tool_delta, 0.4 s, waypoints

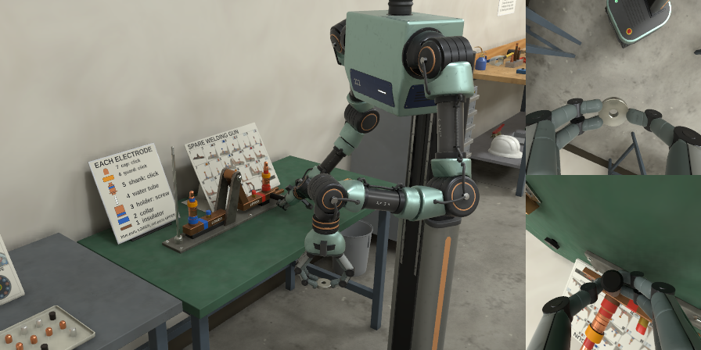R 81 895 2040, -35 54 76, -55 54 -64, 16, tips 0 -19 145, 12 12 146, -12 16 146. L 135 704 1107, 0 100 0, 98 0 -20, 28, tips 0 25 130, 12 -21 131, -12 -20 131. Base. Camera 940, 0 36 93, 100 1 0

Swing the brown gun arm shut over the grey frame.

R492485495505500494484t500522490i500483492m500482493 L500499500500500500485t500485493i500513494m500513493 B500500500
